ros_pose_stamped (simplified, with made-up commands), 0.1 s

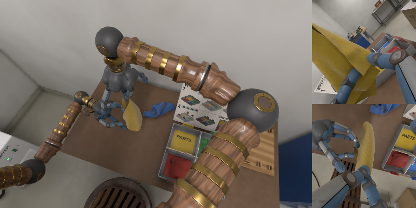R 576 -20 478, 0 0 -100, -47 -88 0, 0, tips 0 3 178, 115 0 177, -11 10 183, -115 0 177. L 530 12 279, -18 -98 0, -98 18 0, 25, tips 0 22 179, 146 0 157, 0 -22 179, -146 0 157. Base. Camera 257 -259 1090, 45 15 -88, 31 -95 0
right_pose: {position: {x: 0.5763, y: -0.0197, z: 0.4780}, orientation: {x: 0.970, y: -0.243, z: -0.001, w: 0.002}}
right_gripper: {position: 0.0000}
right_thumb: {thumb_x: 0.0000, thumb_y: 0.0025, thumb_z: 0.1776}
right_index: {index_x: 0.1155, index_y: -0.0004, index_z: 0.1771}
right_middle: {middle_x: -0.0109, middle_y: 0.0099, middle_z: 0.1829}
right_ring: {ring_x: -0.1154, ring_y: 0.0000, ring_z: 0.1773}
left_pose: {position: {x: 0.5304, y: 0.0124, z: 0.2789}, orientation: {x: 0.451, y: -0.543, z: 0.453, w: 0.544}}
left_gripper: {position: 0.0249}
left_thumb: {thumb_x: 0.0000, thumb_y: 0.0222, thumb_z: 0.1790}
left_index: {index_x: 0.1463, index_y: 0.0000, index_z: 0.1573}
left_middle: {middle_x: -0.0001, middle_y: -0.0223, middle_z: 0.1787}
left_ring: {ring_x: -0.1459, ring_y: 0.0000, ring_z: 0.1572}
base: {forward: 0.0000, left: 0.0000, turn_left: 0.000}

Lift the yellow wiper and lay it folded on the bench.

right_pose: {position: {x: 0.5764, y: -0.0198, z: 0.4780}, orientation: {x: 0.970, y: -0.243, z: -0.001, w: 0.002}}
right_thumb: {thumb_x: 0.0000, thumb_y: 0.0294, thumb_z: 0.1576}
right_index: {index_x: 0.1162, index_y: -0.0004, index_z: 0.1768}
right_middle: {middle_x: 0.0001, middle_y: -0.0418, middle_z: 0.1424}
right_ring: {ring_x: -0.1161, ring_y: 0.0000, ring_z: 0.1769}
left_pose: {position: {x: 0.5303, y: 0.0125, z: 0.2788}, orientation: {x: 0.451, y: -0.543, z: 0.453, w: 0.544}}
left_gripper: {position: 0.0180}
left_thumb: {thumb_x: 0.0000, thumb_y: 0.0172, thumb_z: 0.1790}
left_index: {index_x: 0.1456, index_y: 0.0000, index_z: 0.1572}
left_middle: {middle_x: -0.0001, middle_y: -0.0173, middle_z: 0.1787}
left_ring: {ring_x: -0.1459, ring_y: 0.0000, ring_z: 0.1571}
base: {forward: 0.0000, left: -0.0001, turn_left: 0.000}
